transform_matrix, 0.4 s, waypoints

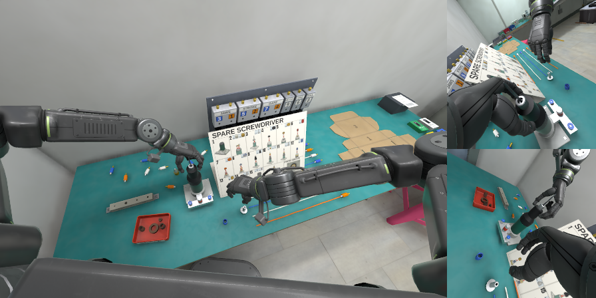R 342 -27 166, 0 0 -100, 50 87 0, 31, tips 13 18 105, 20 61 105, 5 61 105, -8 34 56, -18 33 50. L 427 147 190, -23 -4 -97, -37 93 5, 46, tips 12 -10 104, 20 -69 105, 5 -69 106, -8 -34 55, -18 -33 49. Base. Head 4 52. Camera 128 7 701, 61 5 -79, 8 -100 0
right matrix: -0.867 0.498 0.000 0.342 0.498 0.867 -0.001 -0.027 -0.001 0.000 -1.000 0.166; gripper: 0.031; thumb: 0.013 0.018 0.105; index: 0.020 0.061 0.105; middle: 0.005 0.061 0.105; ring: -0.008 0.034 0.056; little: -0.018 0.033 0.050
left matrix: -0.899 -0.374 -0.226 0.427 -0.374 0.926 -0.044 0.147 0.226 0.045 -0.973 0.190; gripper: 0.046; thumb: 0.012 -0.010 0.104; index: 0.020 -0.069 0.105; middle: 0.005 -0.069 0.106; ring: -0.008 -0.034 0.055; little: -0.018 -0.033 0.049
base: 0.000 0.000 0.000
head: 0.076 0.908

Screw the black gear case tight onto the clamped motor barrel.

right matrix: -0.867 0.498 0.000 0.343 0.498 0.867 -0.001 -0.027 -0.001 -0.001 -1.000 0.166
left matrix: -0.519 -0.841 -0.152 0.424 -0.822 0.540 -0.183 0.142 0.236 0.030 -0.971 0.193; gripper: 0.047; index: 0.020 -0.068 0.105; ring: -0.008 -0.034 0.056; little: -0.018 -0.033 0.050
head: 0.077 0.907
